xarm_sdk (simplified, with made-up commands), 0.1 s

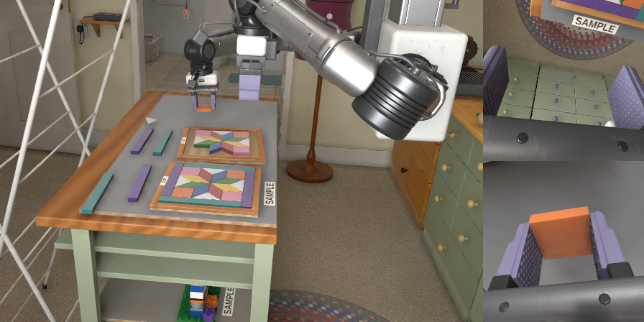R 551 -182 934, -10 0 -99, 99 -2 -10, 46. L 419 368 1156, 0 0 -100, 0 -100 0, 94. Base. Camera 431 1311 1419, 0 -91 -41, -100 -2 5
right.set_servo_cartesian([551.4, -182.3, 933.8, -174.3, 0.0, 89.0])
right.set_gripper_position(417)
left.set_servo_cartesian([419.5, 368.2, 1155.8, -180.0, 0.1, 0.0])
left.set_gripper_position(850)
base.move(0.0, 0.0, 0.0)

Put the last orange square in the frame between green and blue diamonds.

right.set_servo_cartesian([549.9, -125.3, 932.7, -173.2, -0.1, 89.5])
right.set_gripper_position(399)
left.set_servo_cartesian([419.4, 368.6, 1155.8, -180.0, 0.0, 0.0])
